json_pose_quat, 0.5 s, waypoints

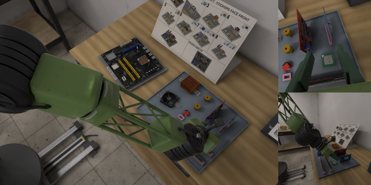R 1166 -207 60, 63 32 -71, 45 -89 0, 48. Base. Camera 896 -484 850, 5 53 -84, 98 -20 -8
{"arm": {"position": [1.166, -0.207, 0.060], "rotation": [0.089, -0.899, -0.215, -0.370], "gripper": 0.048}, "base": [0.000, 0.000, 0.000]}

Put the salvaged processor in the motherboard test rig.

{"arm": {"position": [1.165, -0.207, 0.015]}}
